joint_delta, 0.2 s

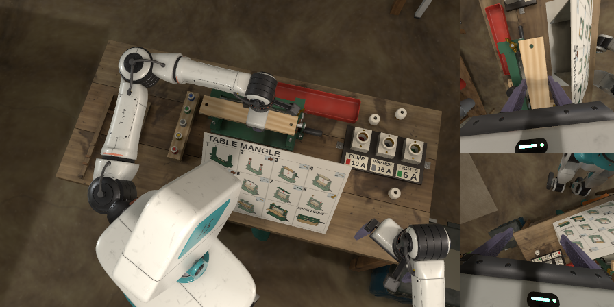R joints 128 60 -97 103 -65 111 -133, 394 -310 1150, 0 0 -100, 0 100 0, 128. L joints 107 35 -92 98 -84 96 3, 487 163 1042, 12 8 -99, -86 -49 -15, 56. Torso joints 366. Base. Camera 94 -146 2214, 21 24 -95, 70 -71 -3

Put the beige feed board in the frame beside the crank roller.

R500501500500501500500500 L456494479508456455513490 B500500500
